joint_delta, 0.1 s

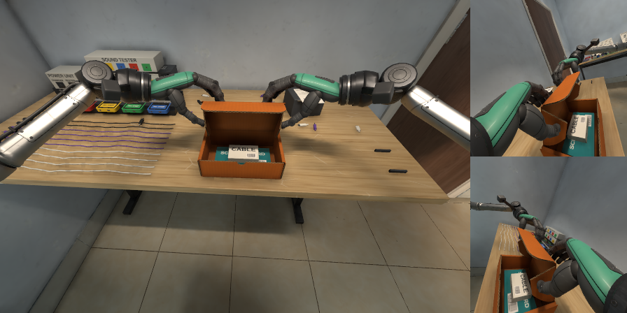R joints 73 55 -51 96 123 -46 -32, 581 -98 959, 4 63 -78, 53 65 55, 53, tips 15 13 124, 21 82 125, 4 81 125, -13 81 122, -28 83 109. L joints 71 46 -47 91 119 -51 -33, 589 62 959, 0 -64 -77, -47 68 -56, 53, tips 16 -13 125, 22 -82 125, 4 -80 126, -13 -81 122, -27 -83 109. Torso joints 155. Base. Head 0 31. Camera 195 0 1196, 71 0 -71, 0 -100 0

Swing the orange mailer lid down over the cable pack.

R429518537529568513350484t500504500i500498500r500500500l500500500 L430508544526544499371484t500497500i500503500m500499500r500500499l500500500 B500500500
